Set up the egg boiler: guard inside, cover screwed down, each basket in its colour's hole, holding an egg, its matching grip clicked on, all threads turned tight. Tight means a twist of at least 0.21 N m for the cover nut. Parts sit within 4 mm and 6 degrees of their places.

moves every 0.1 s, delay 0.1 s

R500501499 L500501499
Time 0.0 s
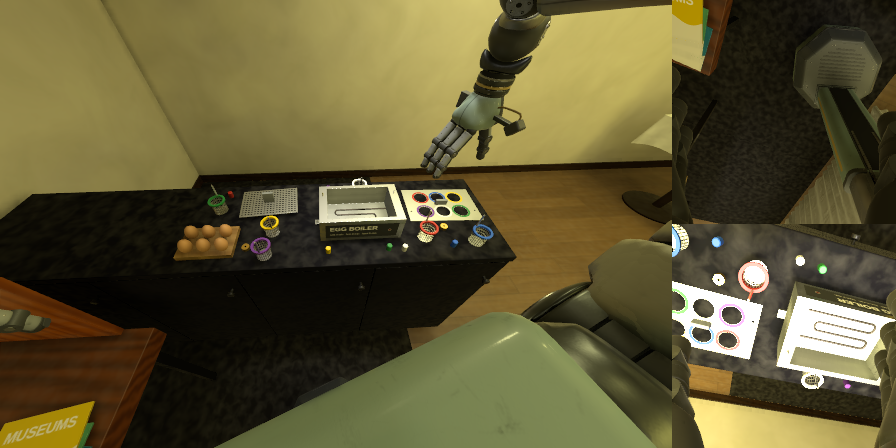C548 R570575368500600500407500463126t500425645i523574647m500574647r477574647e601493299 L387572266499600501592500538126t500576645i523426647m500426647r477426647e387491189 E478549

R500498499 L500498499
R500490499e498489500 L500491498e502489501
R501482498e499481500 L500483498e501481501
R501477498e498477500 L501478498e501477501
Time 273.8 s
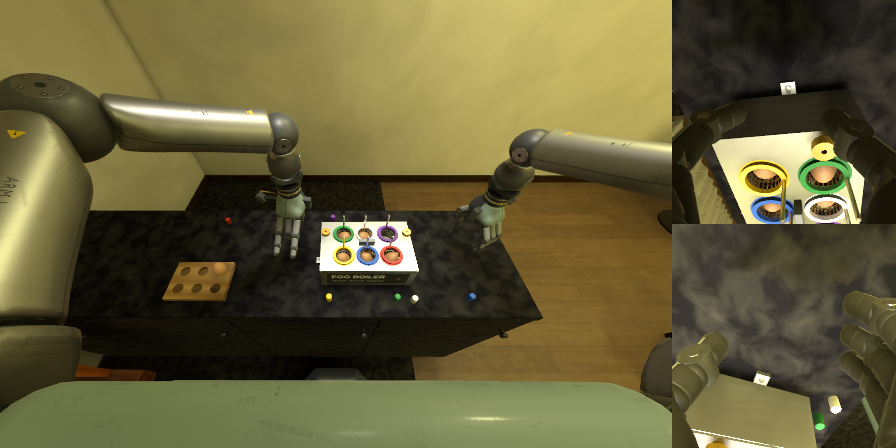C551 R606645358500600500542500409077t500451645i523546647m500546647r477547646e623543293 L464637353500600497513503599051t500535645i523399630m500467646r477402633e409536315 E500552

L449516488500481500500
L450516488500482500500
L450516487500481500500
L450516487500481500500r500496496
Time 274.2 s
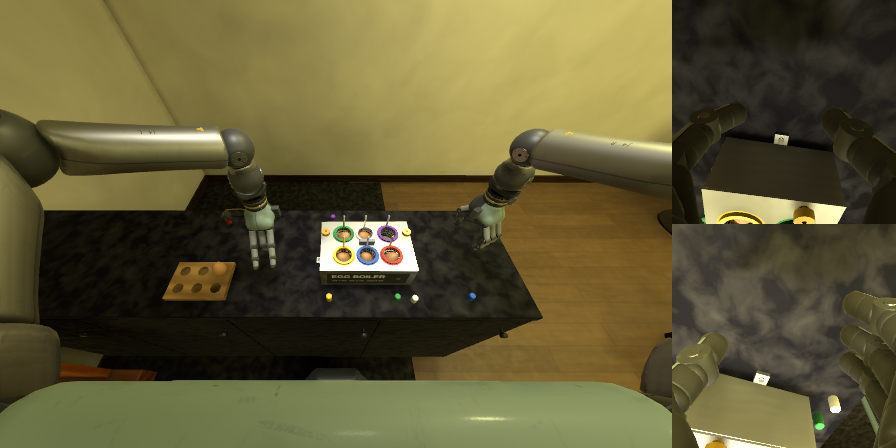C551 R606645358500600500542500409077t500451645i523546647m500546647r477547646e624543293 L444643349501600497487503599051t500535645i523399630m500467646r477402633e395540308 E500552

L451516488500482501500e470507478
L451516488500482501500e471509476
L453515489500482500500
L453516489500481500500r500496496
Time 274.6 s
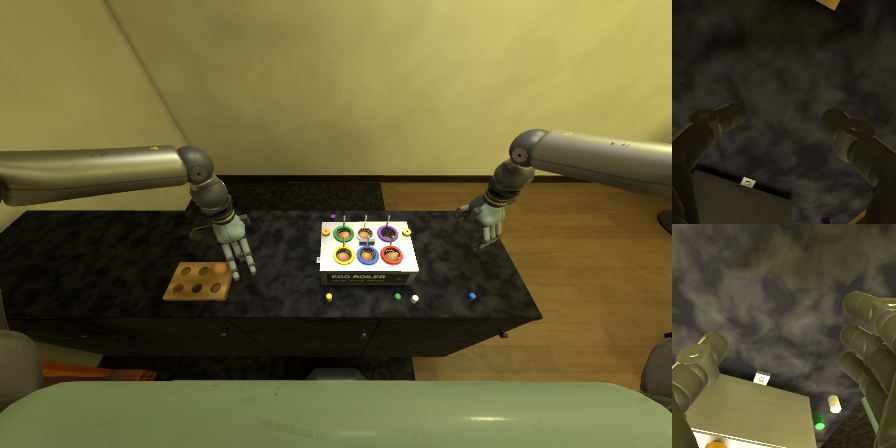C551 R606645358500600500542500409077t500451645i523546647m500546647r477547646e624543293 L420650343502600497457503590051t500535645i523399630m500467646r477402633e377546294 E500552

L454515489500481500500
L461513490500483500500
L469510492501484501500
L480507495501488501500r500496496
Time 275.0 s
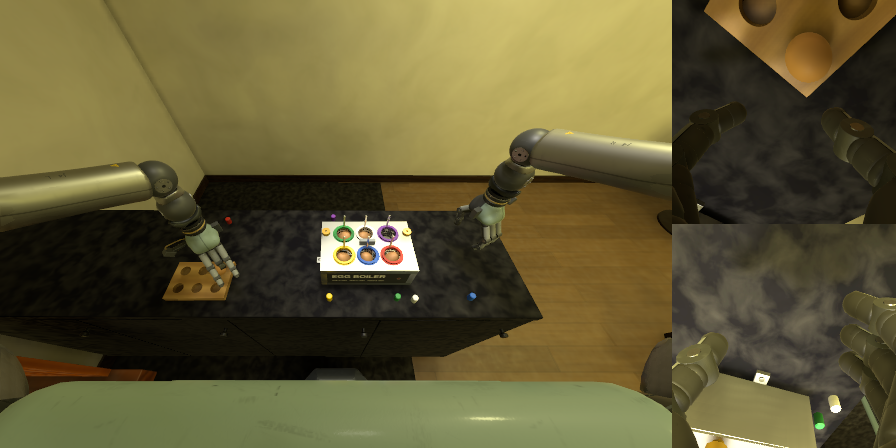C551 R606645358500600500542500409077t500451645i523547647m500546647r477547646e624543293 L403656339502600498434503575051t500535645i523399630m500467646r477402633e369550284 E500552

L489504497500493500500
L495502498
hold
Lr500496496
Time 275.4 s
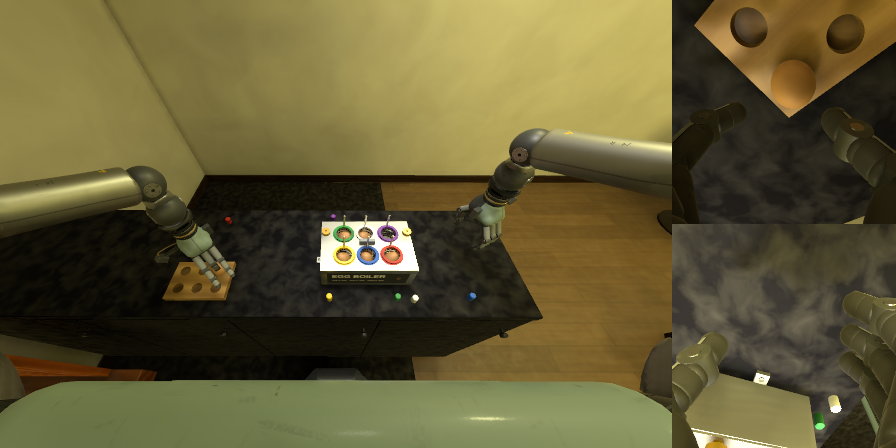C551 R606645358500600500542500409077t500451645i523546647m500546647r477547646e624543293 L399657338502600498429503571051t500535645i523399630m500467646r477403634e367551282 E500552

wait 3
Lr500496497
L501500500
hold
Lr500496496
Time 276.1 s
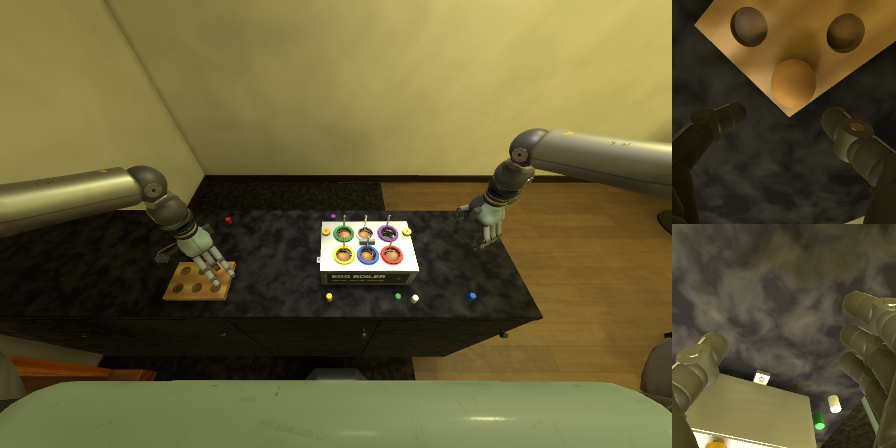C551 R606645358500600500542500409077t500451645i523546647m500546647r477547646e624543293 L400657338502600498429503571051t500535645i523399630m500467646r477400632e368551282 E500552

hold
Lr500496497
L499505500r500497498
L497512502500499500500r500497497
L496519503
L498525502r500498498
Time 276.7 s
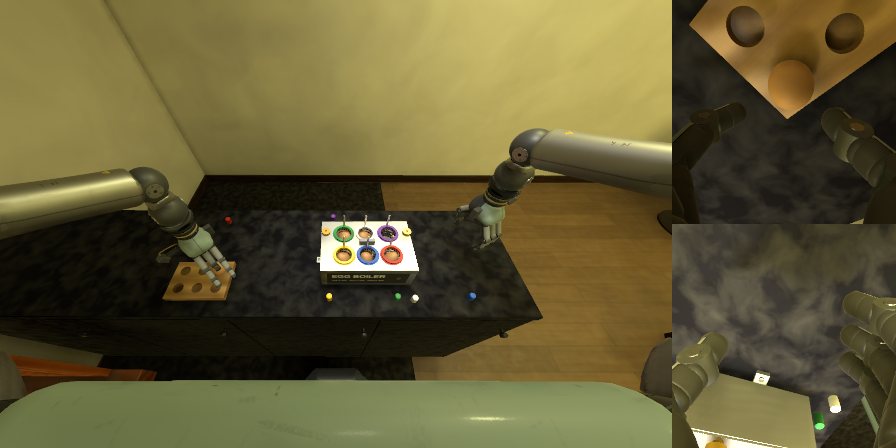C551 R606645358500600500542500409077t500451645i523546647m500546647r477547646e624543294 L399660339502600497429503570051t500535645i523399630m500467646r477399631e369553284 E500552

L500525499t500497500i500499499m500503500r500498498
L500520499t500495500m500505500e506505508
L499512499
Lt500495500m500505500
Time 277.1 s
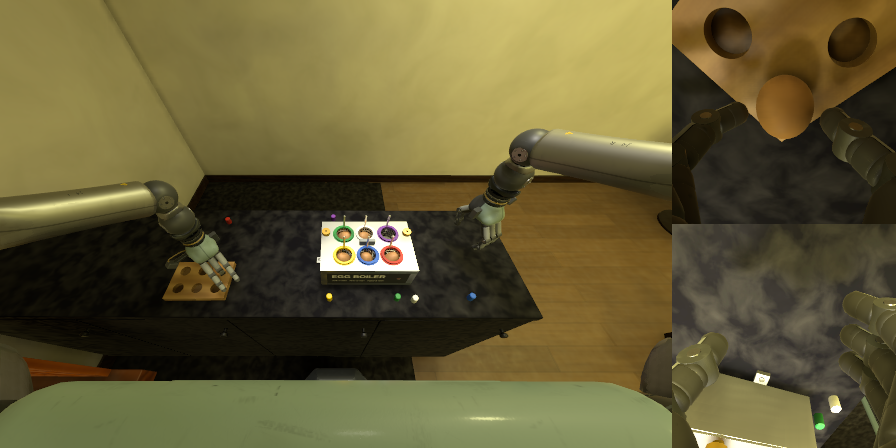C551 R606646358500600500542500409077t500451645i523547647m500546647r477547646e624543293 L398670339502600497429503570046t500533645i523399631m500470646r477400632e371556286 E500552

Lt500495500m500505500r500497497
Lt500495500m500505500
Lt500499500m500499500
Lt500498500m500505499r500497497
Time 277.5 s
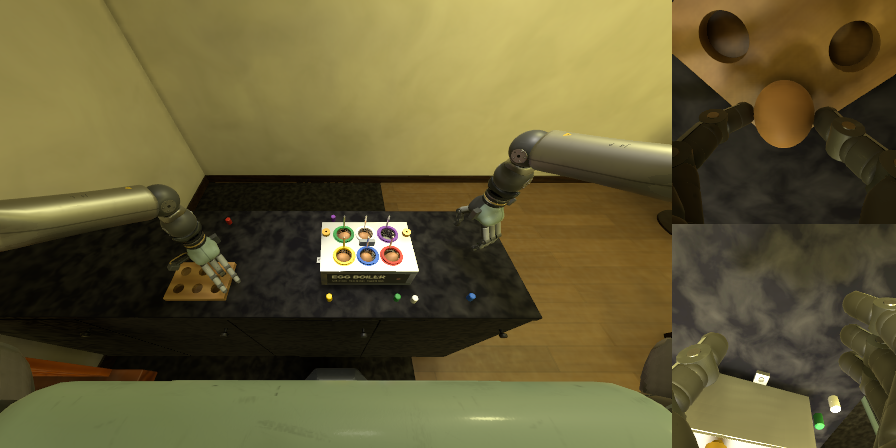C551 R606646358500600500542500409077t500451645i523546647m500546647r477547646e624543294 L398671339502600498429503570039t500529645i523399631m500473647r477401632e371556286 E500552

Lt500494498i500501501m500511497r500499499
Lt500492498i500505504m500515496r500503503
Li500507506m500513496r500505504
Lt500491498i500507506m500514496r500506504
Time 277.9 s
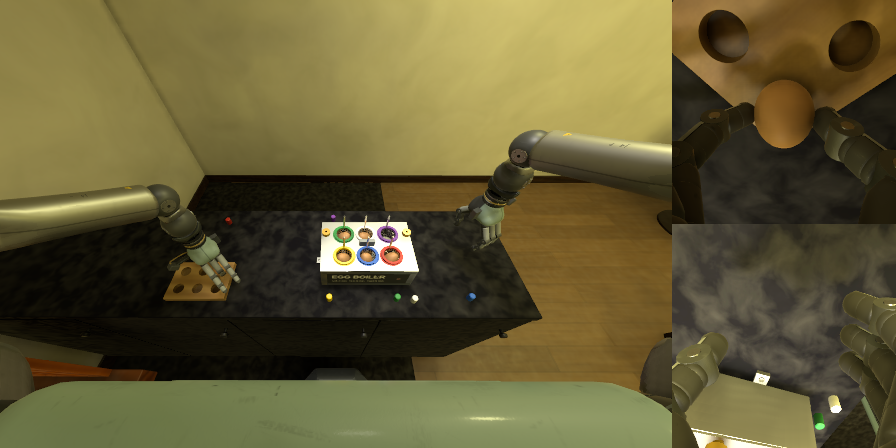C551 R606646358500600500542500409077t500451645i523546647m500546647r477547646e624543294 L398671339502600498429503570037t500528645i523402634m500474646r477403634e371556286 E500552

Li500506505r500506504
Li500505504m500513497r500506504
Lr500507504
L502496499
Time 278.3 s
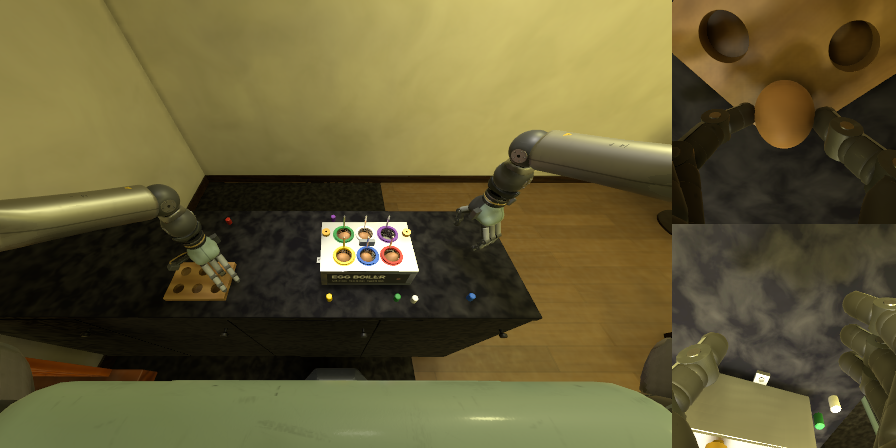C551 R606646358500600500542500409077t500451645i523547647m500546647r477547646e624543294 L398671339502600498429503570036t500528645i523409639m500474646r477411640e371556286 E500552

L504486500r500505503
L513479502r500505503
L527476504500498500500
L539476507500497500500
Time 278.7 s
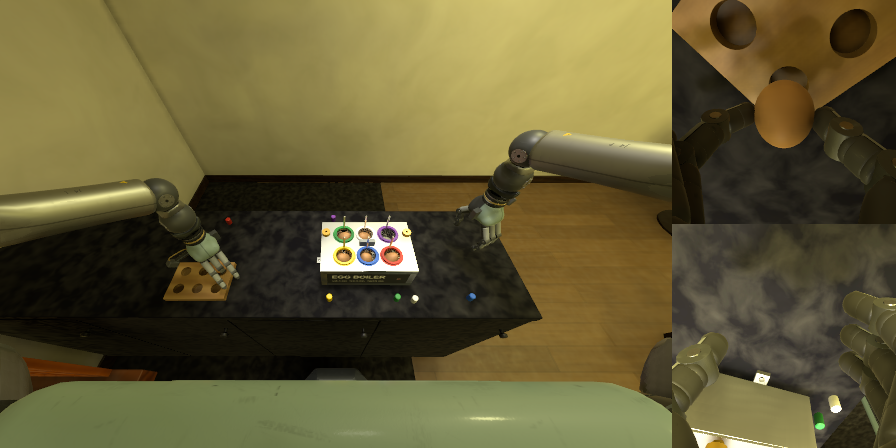C551 R606646358500600500542500409077t500451645i523547647m500546647r477547646e624543294 L403664340502600498428503570036t500528645i523412641m500474647r477417643e371553287 E500552

L545479508500497500500
L548481509500496500500e522490525
L548481509500496500500
L548481509500496500500
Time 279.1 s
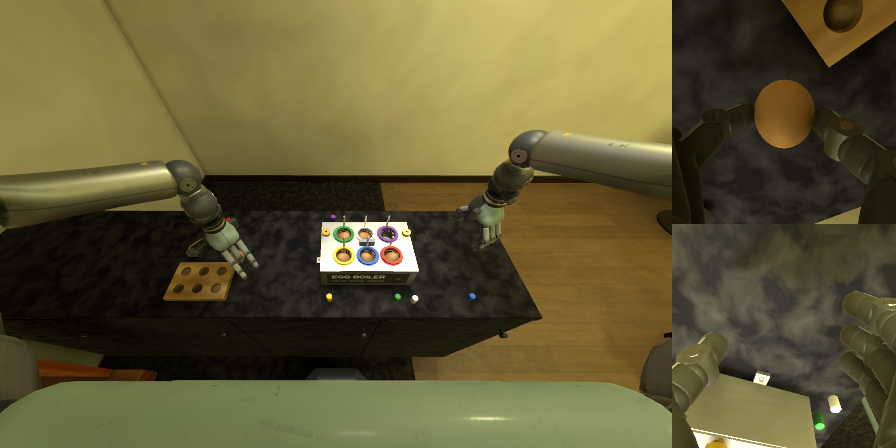C551 R606646358500600500542500409077t500451645i523547647m500546647r477547646e624543294 L422655345502600498424503565036t500528645i523412641m500474647r477419644e379550297 E500552

L546483507500496500500
L546483508500496500500
L547482509500496500500e534489524
L548482509500496500500e540482524
